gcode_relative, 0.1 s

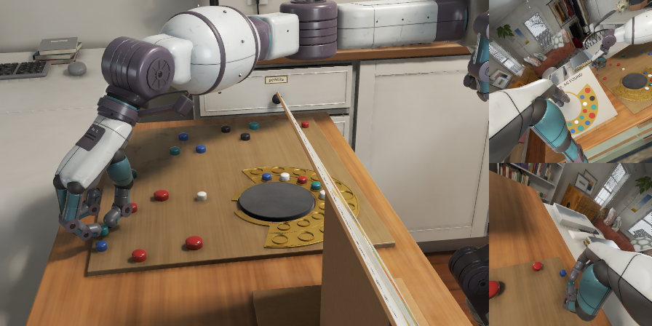R 984 237 20, 1 0 -100, 77 64 1, 1, tips 24 40 133, 27 70 135, 9 54 89. L 508 527 321, 0 0 -100, -100 0 0, 119, tips 21 14 152, 30 -130 154, 6 -130 154. Base. Camera 858 1009 479, -11 -90 -43, -99 13 -2

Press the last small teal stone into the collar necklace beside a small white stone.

T1 G91 G1 X-14.8 Y-0.8 Z7.1 A0.0 B0.0 C0.0 S0.0
T1 M100 (middle) 0.0 -0.5 -1.8
